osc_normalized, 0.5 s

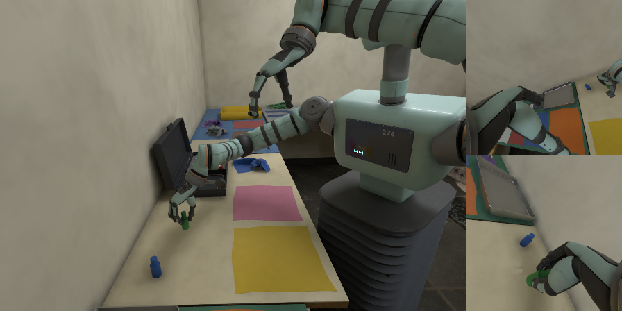R 632 -265 103, 1 1 -100, 99 -11 1, 14, tips 13 24 104, 18 49 105, 3 53 105. L 497 -39 449, 0 0 -100, -100 0 0, 81, tips 13 10 103, 18 -89 104, 3 -90 105. Base. Camera 836 326 548, -51 -77 -38, -82 56 -4

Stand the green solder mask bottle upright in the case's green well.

[-0.399, -0.569, 0.000, -0.002, 0.000, -0.433, 1.00, 0.000, 0.006, -0.006, 0.000, 0.000, 0.000, 0.000, 0.000, 0.000, 0.001, 0.000, 0.000, 0.000, 0.000, 0.000, -1.00, 0.000, 0.000, 0.000, 0.000, 0.000, 0.000, 0.000, 0.000, 0.000, 0.000, 0.000, 0.000]
